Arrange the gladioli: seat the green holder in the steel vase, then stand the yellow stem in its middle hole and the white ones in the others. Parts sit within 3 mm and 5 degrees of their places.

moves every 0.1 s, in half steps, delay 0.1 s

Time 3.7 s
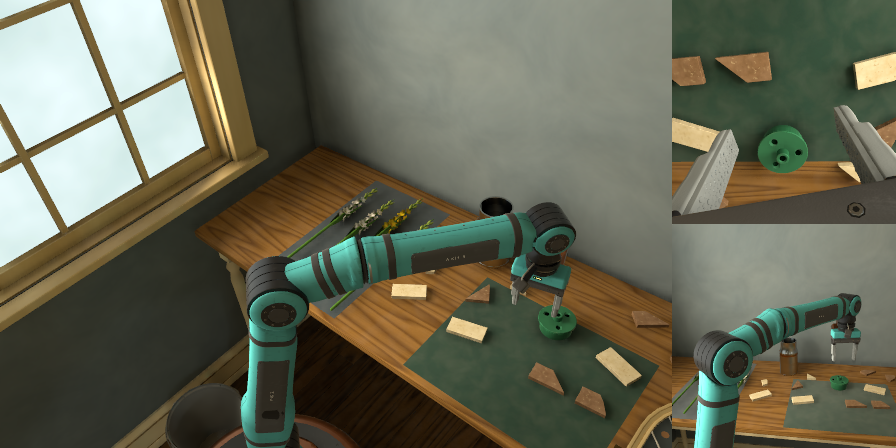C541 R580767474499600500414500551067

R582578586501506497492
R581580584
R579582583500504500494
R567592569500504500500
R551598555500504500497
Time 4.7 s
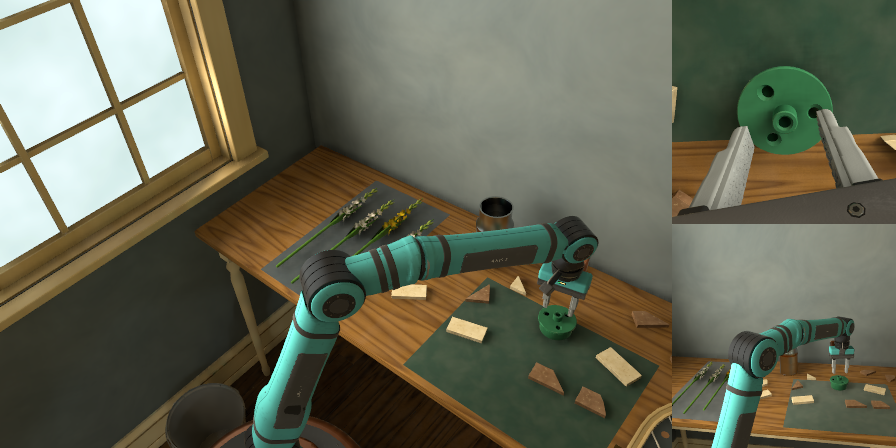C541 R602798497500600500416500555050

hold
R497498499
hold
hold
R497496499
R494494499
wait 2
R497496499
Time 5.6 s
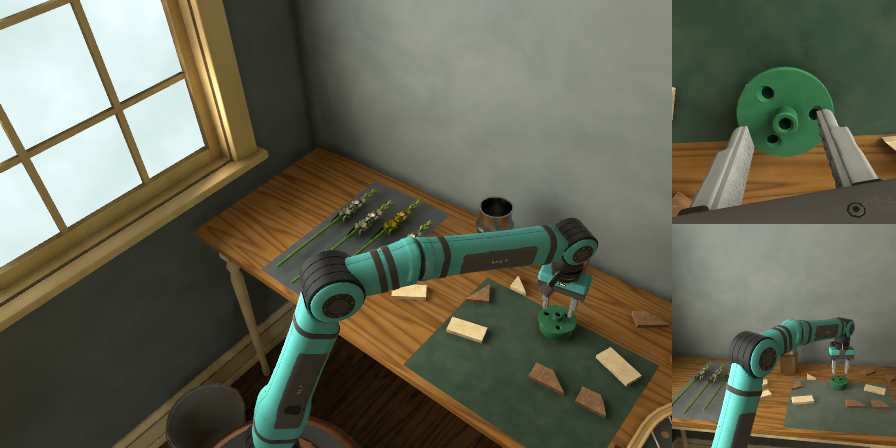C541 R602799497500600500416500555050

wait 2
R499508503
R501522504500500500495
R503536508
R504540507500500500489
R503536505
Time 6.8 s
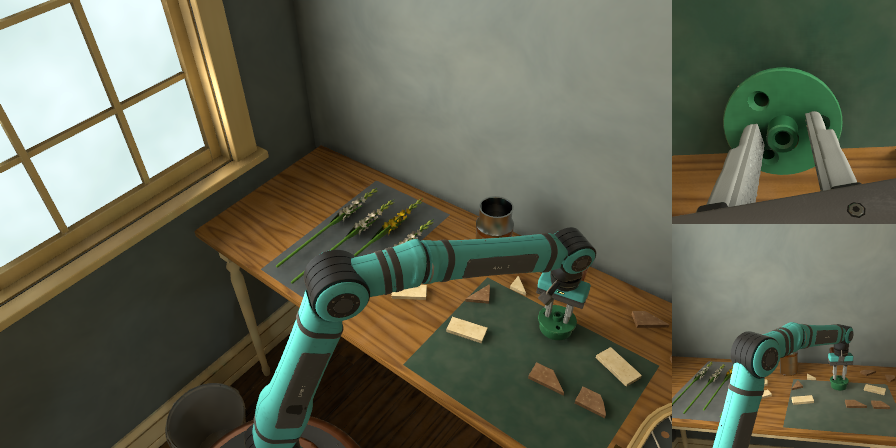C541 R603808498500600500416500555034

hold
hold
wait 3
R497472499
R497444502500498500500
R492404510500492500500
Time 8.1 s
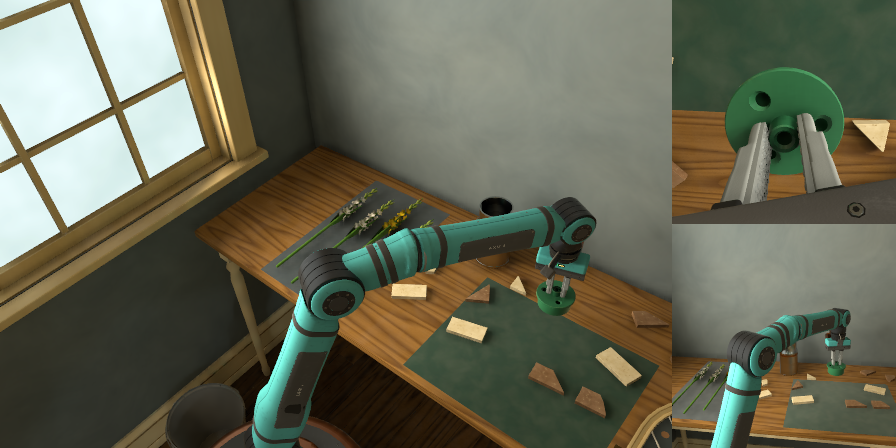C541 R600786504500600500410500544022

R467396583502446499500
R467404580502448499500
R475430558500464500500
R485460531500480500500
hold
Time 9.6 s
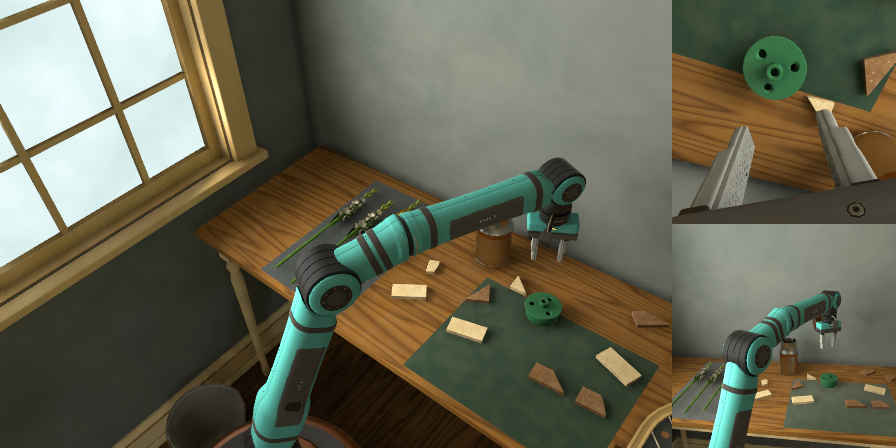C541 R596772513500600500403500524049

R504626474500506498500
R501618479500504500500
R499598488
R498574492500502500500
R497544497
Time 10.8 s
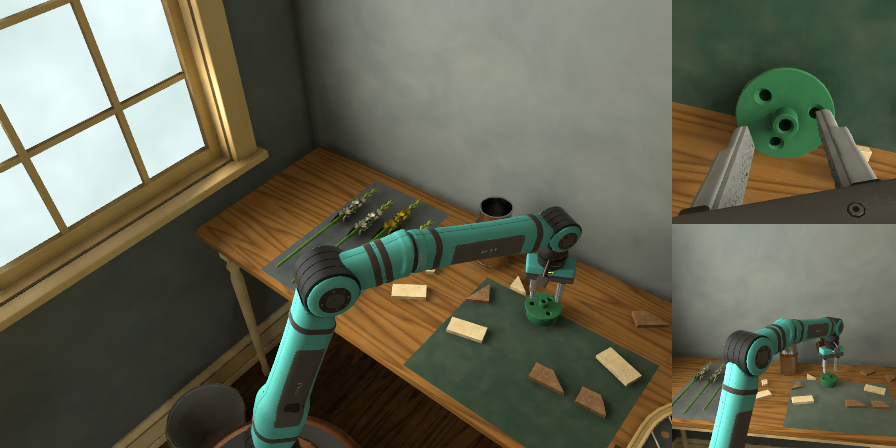C541 R597800508500600500404500528049

R501538510502500499486
R500536506
R499528502
R500516500
hold
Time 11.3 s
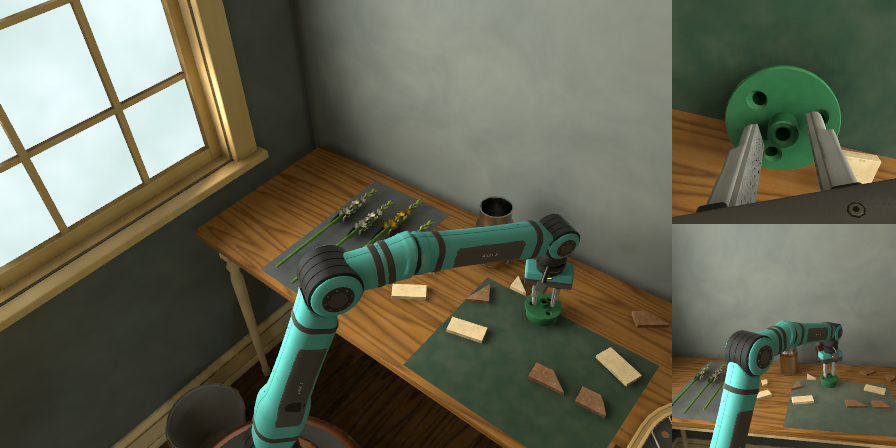C541 R597807510500600500404500528034

hold
R498498499500500500466
hold
hold
hold
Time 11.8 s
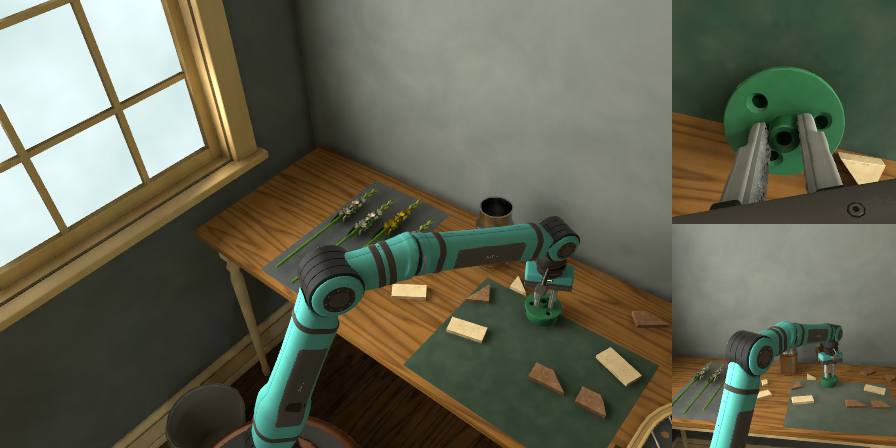C541 R598808510500600501404500528021

hold
hold
R496472501
R496444501
R494404508500494500500
R490372517499488498500
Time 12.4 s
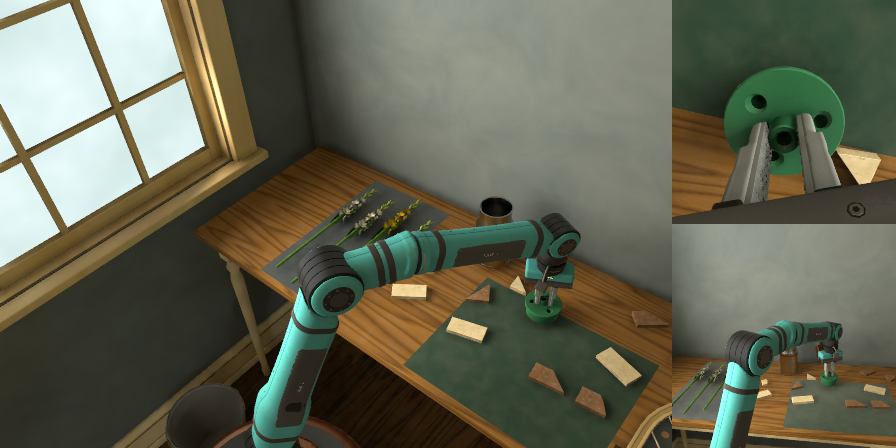C541 R597804510500600500404500528021

R485358533500476500500
R480354549500468500500
R477356561500460500500
R474360568500456500500
R469368576500456500500
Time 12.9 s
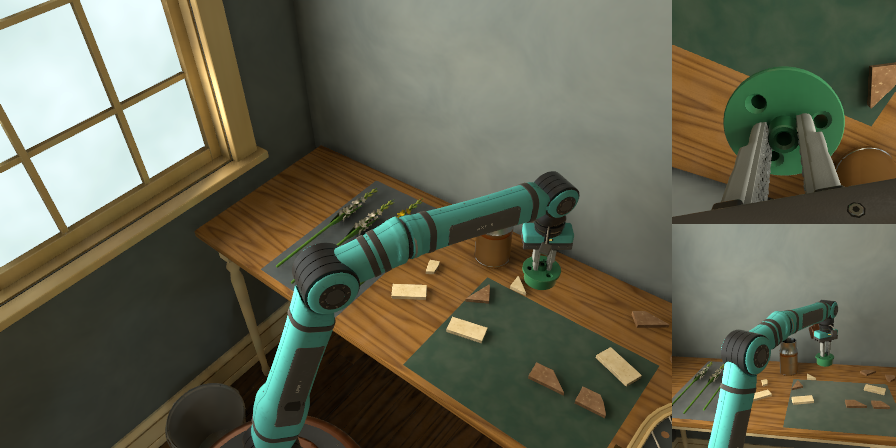C541 R595778518500600500400500510021

R464378589500458500500
R458396604500462500500
R452416618500466500500
R449438623500472500500
R448458624500476500500
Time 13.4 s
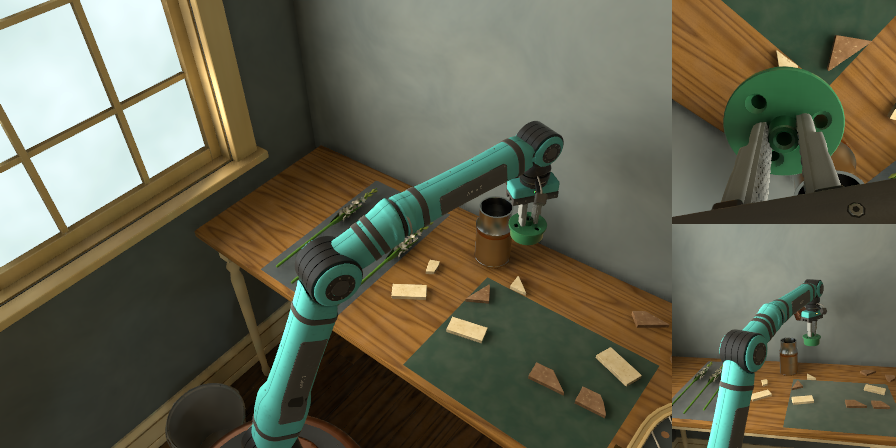C541 R588757537500600500402500483021

R455474607500484500500
R464484584502488500500
R477490550
R486492523
hold
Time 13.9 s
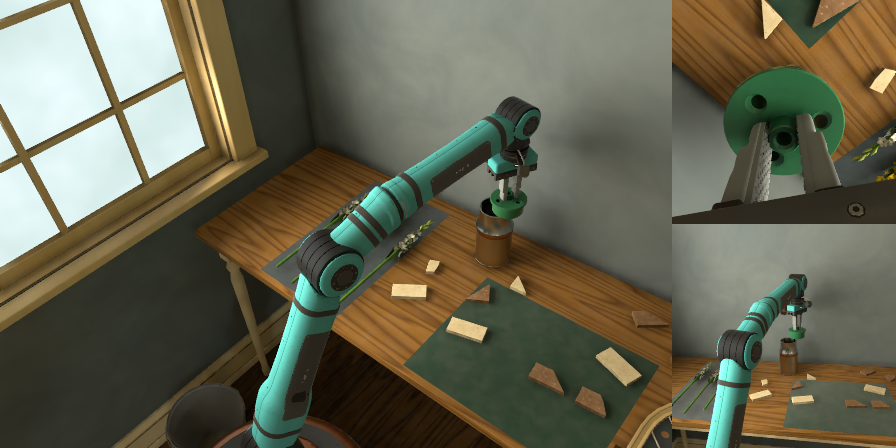C541 R581753555500600500404500473021

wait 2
R498496499
R495498509
R491500524
R484504543
R479510560
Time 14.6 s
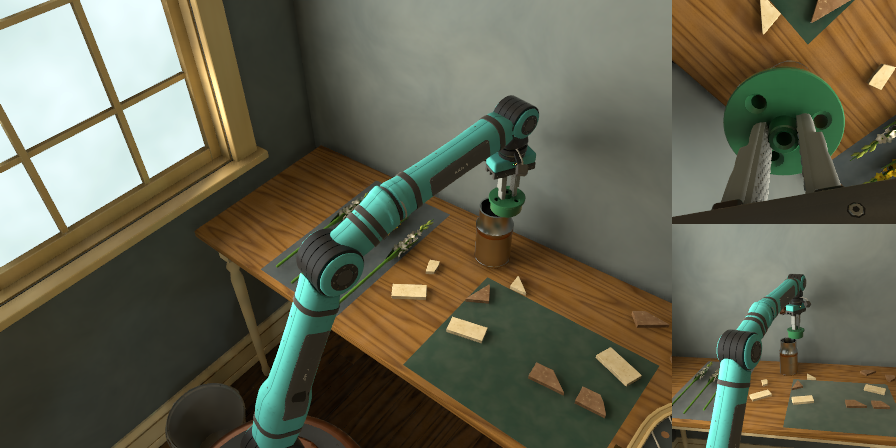C541 R580753557500600500404500473021

R478518562
R481530551
R487540530
R492546514
R495548505
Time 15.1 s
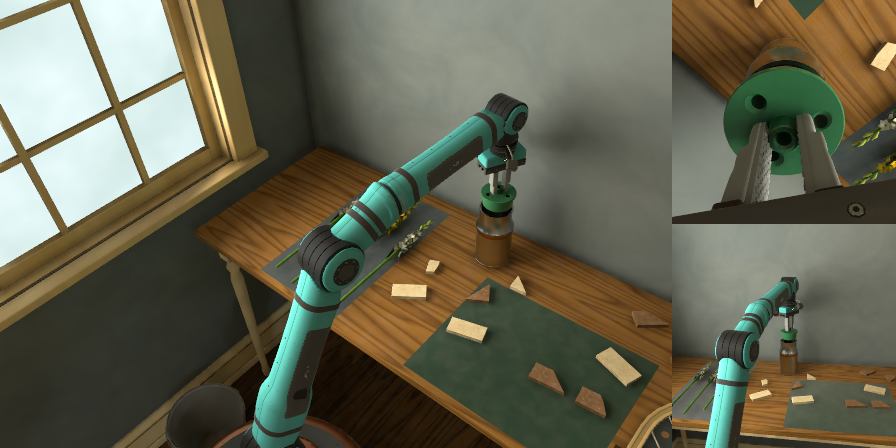C541 R577758567500600500404500473021

R498546501
R496542499
R496536499
R496526499
hold
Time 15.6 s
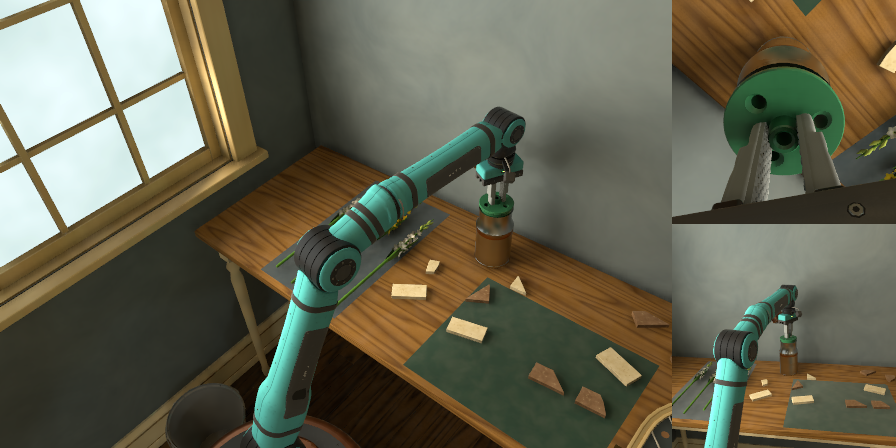C541 R577767568500600500404500473021

hold
hold
R498500499500500500515
hold
hold
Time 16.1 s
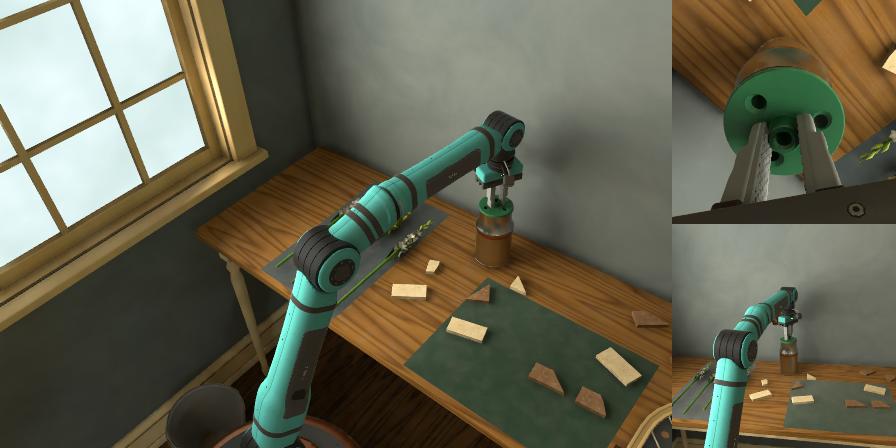C541 R577769568500600500404500473031

hold
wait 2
R496474499
R492452500
R463438506498504499500
R427442515498506499500
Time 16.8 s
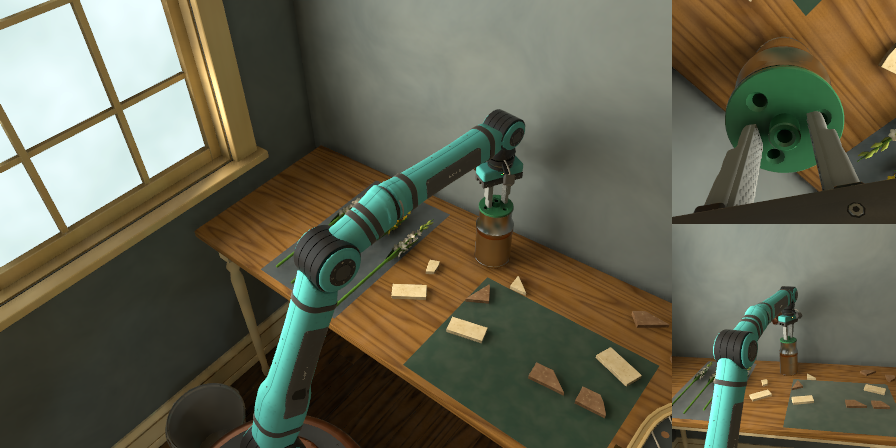C541 R577767568500600500404500473036

R392464524498510499500
R368488529498512499500
R358508530498514500500
R355520531498516500500
R354524530498522502500
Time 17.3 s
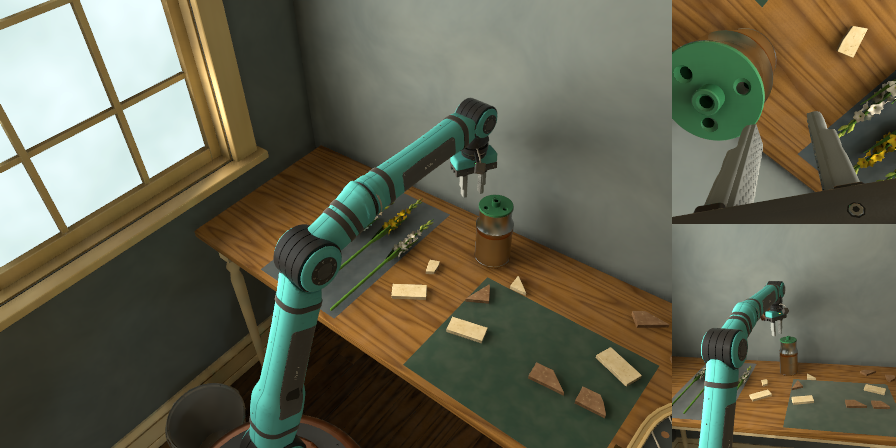C541 R561761571500600499403500478036

R356530529498528502497
R360536527498536502500
R366540527496540501500
R380540525496546502500
R394542522494548502500
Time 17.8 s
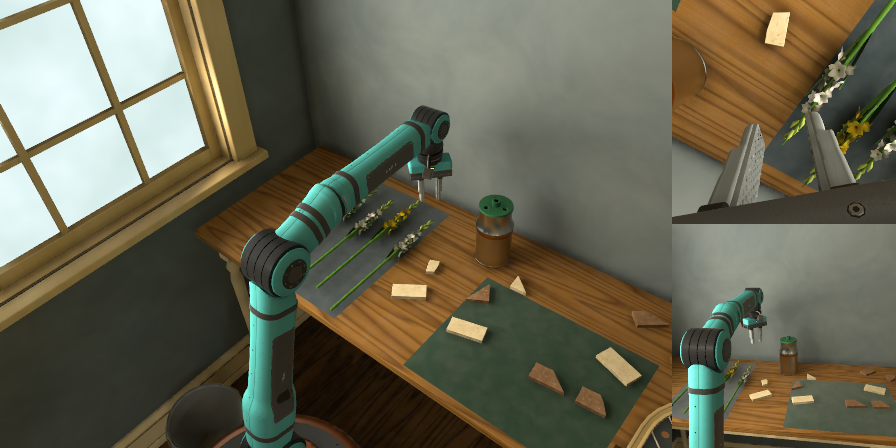C541 R531768578500600497400499498033

R409542518494550502500
R419542515494550503497
R423540514494550503500
R425540513496550501497
R425540514494550502500
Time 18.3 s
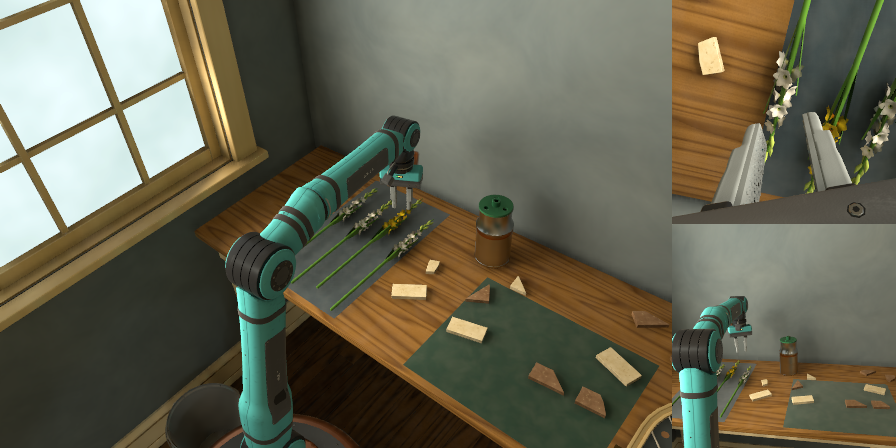C541 R512777582497600493405499531030

R424546514494550502500
R421562516495548503500
R419582516497546502500
R423598515496536501500
R434606513498524501500
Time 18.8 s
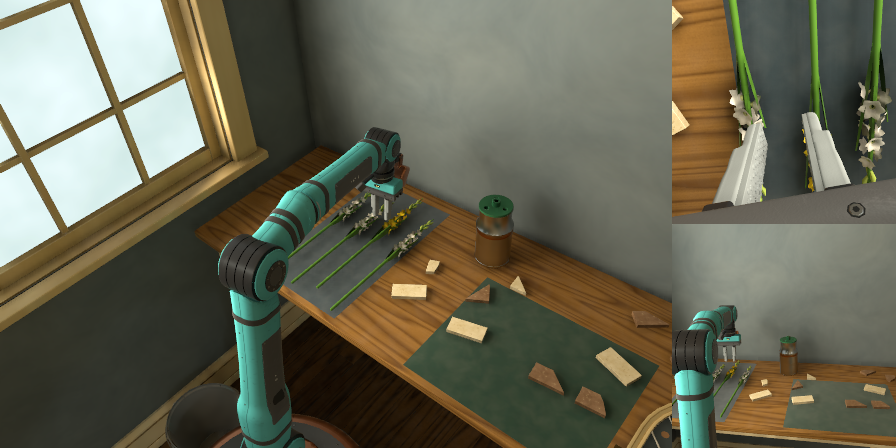C541 R497788585493599491420500561029

R450596509498514501500
R466576504
R480546502
hold
hold
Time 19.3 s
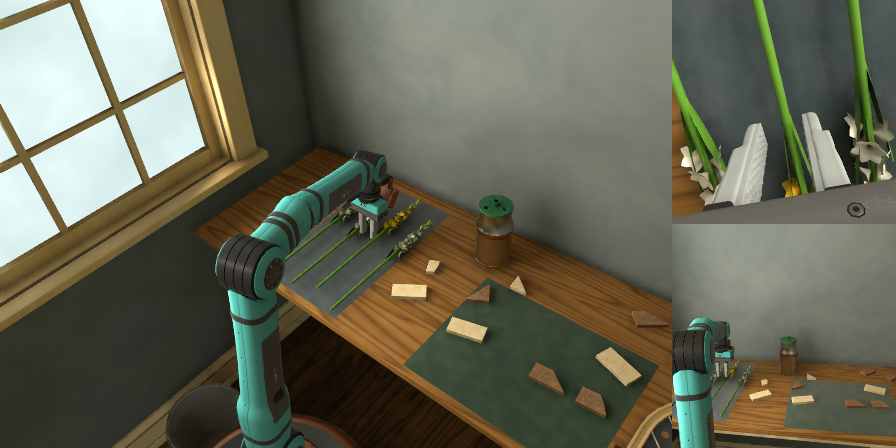C541 R488805587491599491428500569029

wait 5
R501498499
hold
hold
R500510497500500500497
R499524496
R499538496
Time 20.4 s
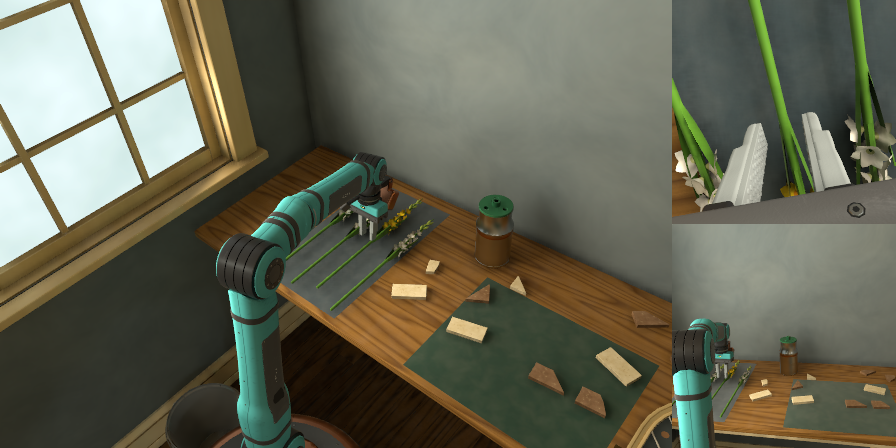C541 R488806587491599491428500569029

R499544496501500499497
R500540497
R500534497501500499497
hold
R499510499500500500497
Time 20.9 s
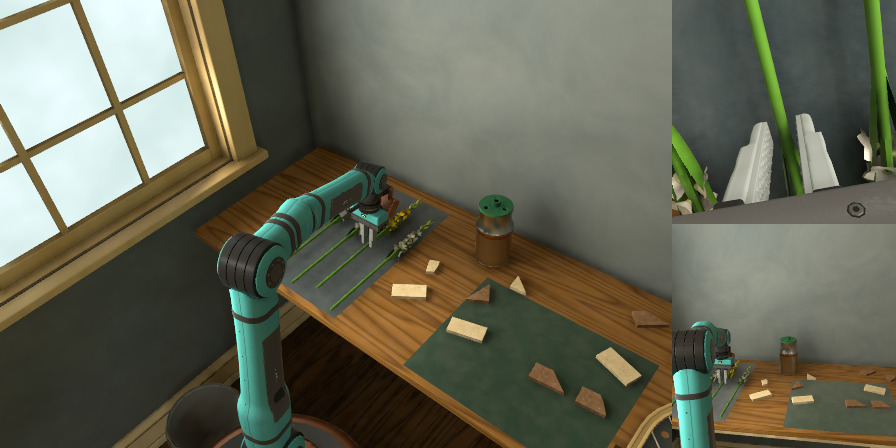C541 R488814587492599491428500569020

hold
R499498499500500500497
hold
R500496497500500500497
hold
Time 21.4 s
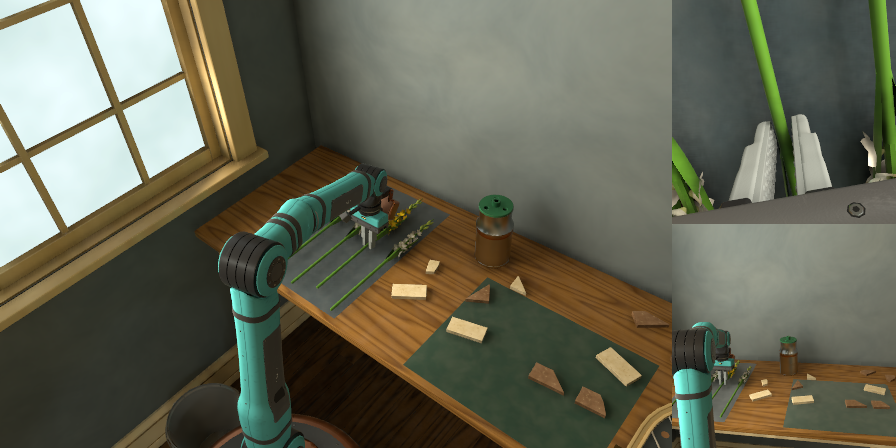C541 R488816587492599491428500569014

R499498499500500500497
R499498499
hold
hold
R501476499500498500497
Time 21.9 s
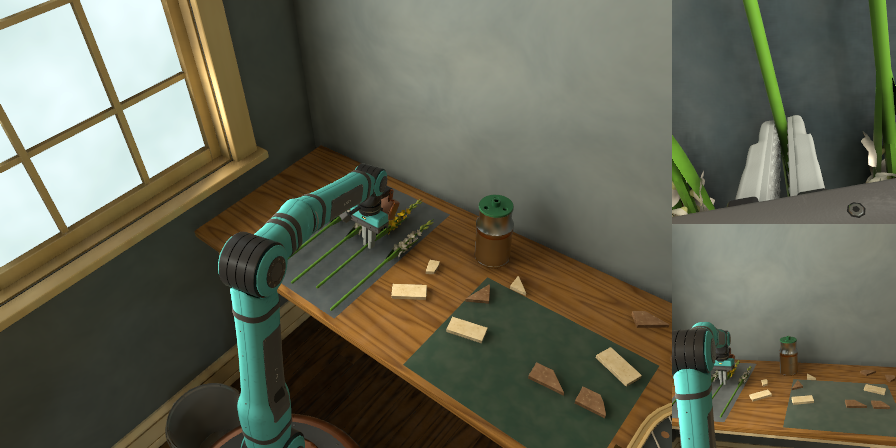C541 R488816587492599491428500569008

R504450499501498499500
R516412499507498496500
R528384498514498492500
R544368494522496485506
R555362492527494482500
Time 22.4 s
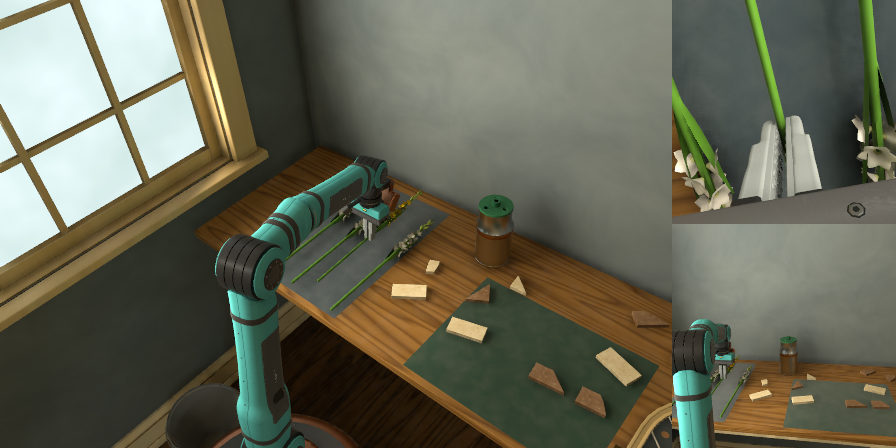C541 R490806587493600493427500569005

R564364489532492478500
R570364485534492477500
R569366481535492476500
R567364474537492476500
R565364471538492476500
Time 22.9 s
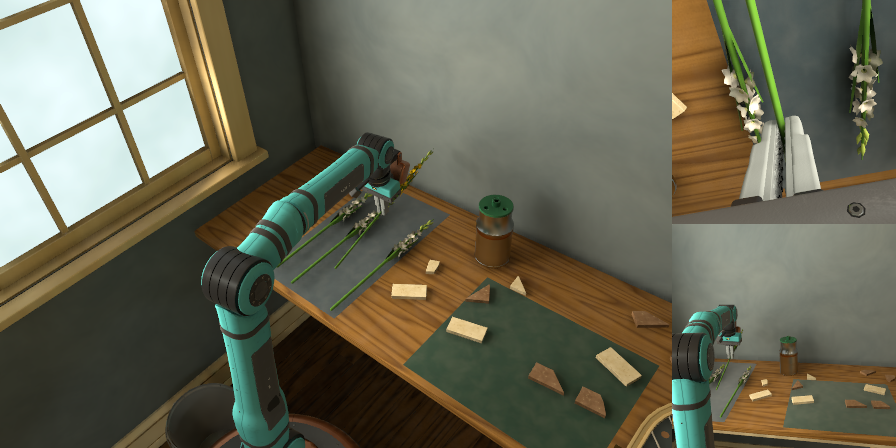C541 R502780585506599514424496565005

R565364465537492475500
R563366460539492475500
R560366457538492474500
R559368452540492473500
R559366448540492474500
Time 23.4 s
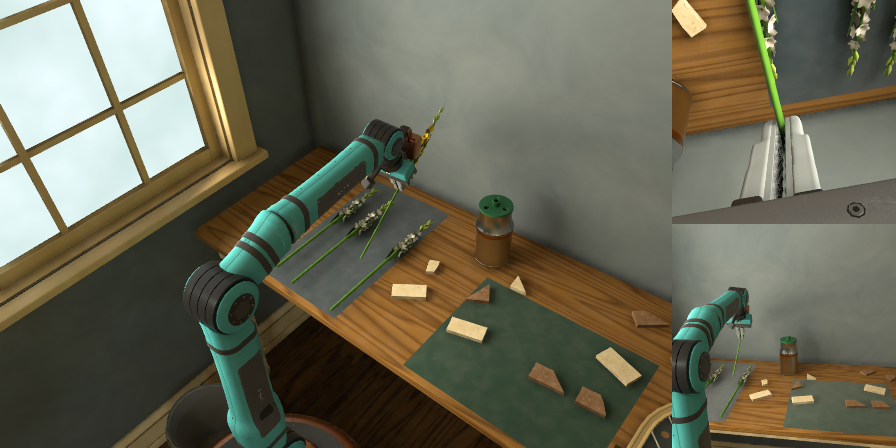C541 R515754579519590539419492558005

R560370442541492475500
R560372439540492474500
R562374433540492473500
R562376429542490472500
R564382428541490471500
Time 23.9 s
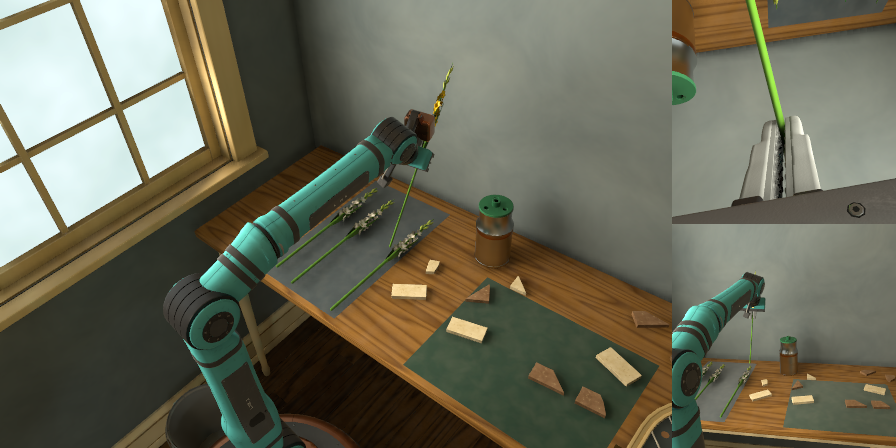C541 R527729568530572562415492551005

R567388426544490471500
R572396426542492473500
R579404429542492472500
R591412435543492473500
R603422446542492472500
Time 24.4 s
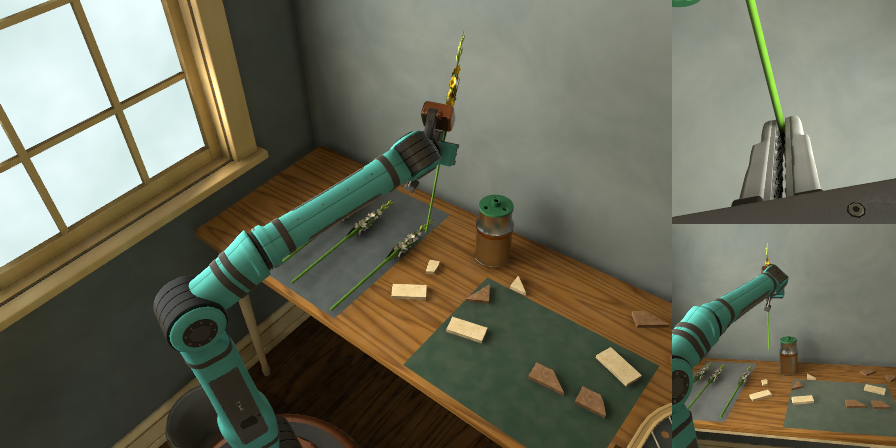C541 R540707554536545581410494543005

R619440472540492476500
R630458500535494479500
R626478540526494483500
R615492573519496488500
R587502599
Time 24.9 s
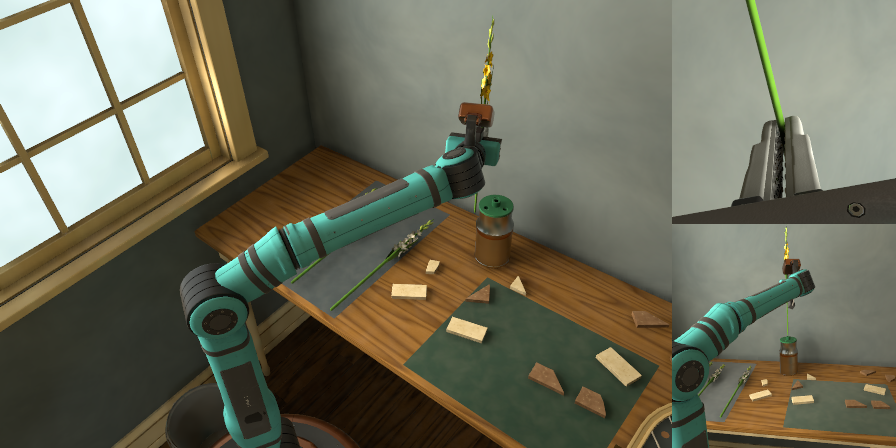C541 R563696549537518591407499538005

R565510610
R539520594
R523528568
R509524537
R504514516
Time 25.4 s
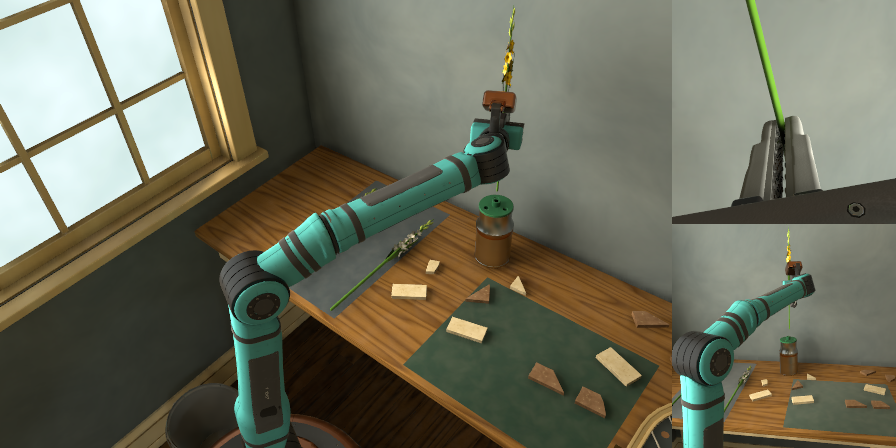C541 R577698567536513592407500537005

hold
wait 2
R496498500
hold
hold
R493496498
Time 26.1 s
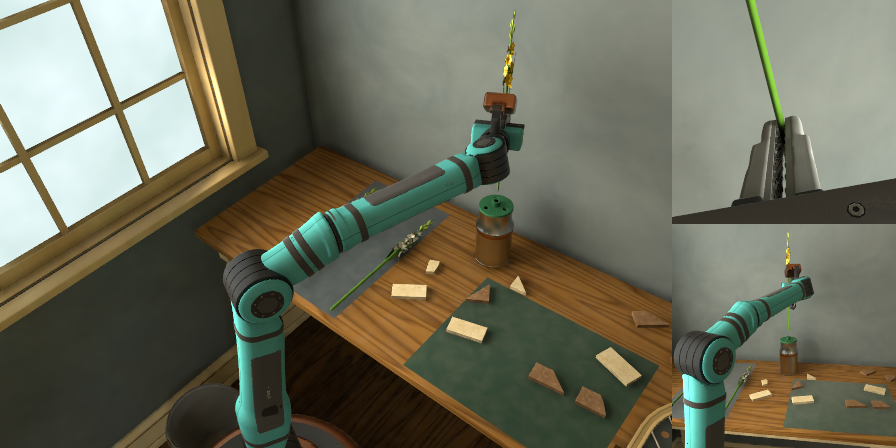C541 R578701569536513592407500537005

hold
hold
R496498500
hold
hold
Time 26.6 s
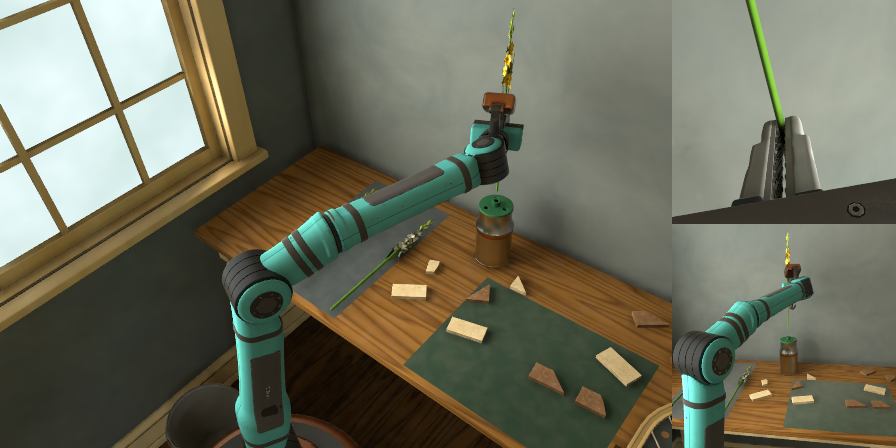C541 R577701569536513592407500537005

R496496500
R496504500
R496520500
R497536499502500499500
R497544499
R497544499
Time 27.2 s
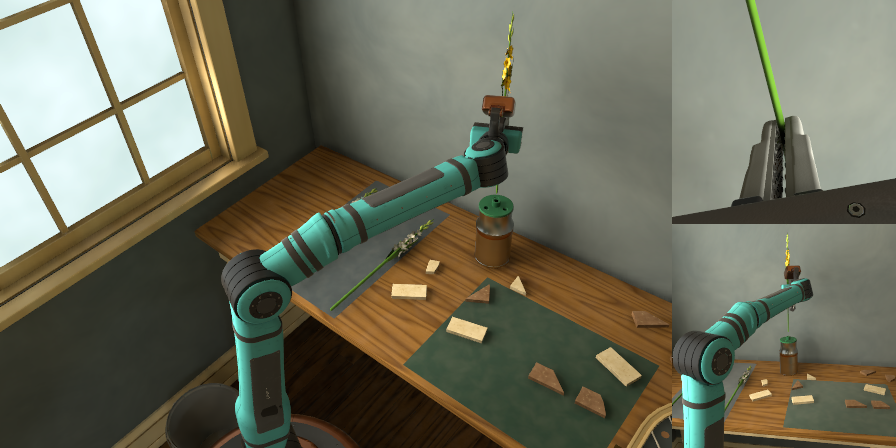C541 R577703570536512592407500537005

R496542500
R496550500
R496566500
R497586499
R497604499
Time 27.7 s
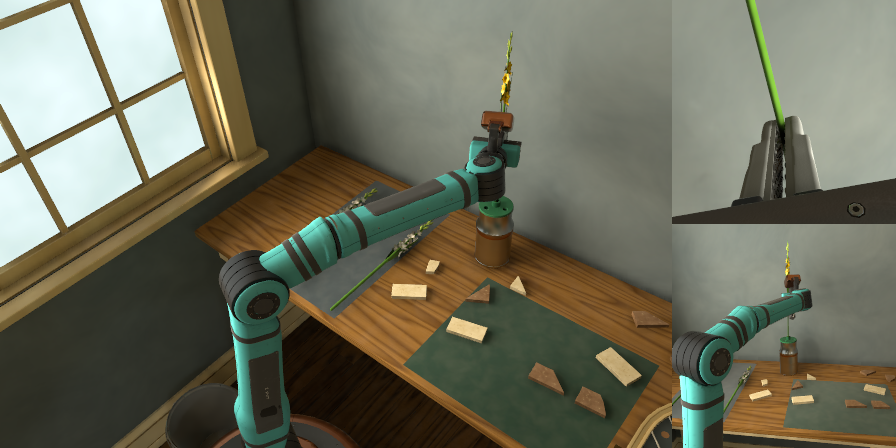C541 R577714570536512592407500537005

R497616499
R497624499
R497626499
R497626499
R497618499
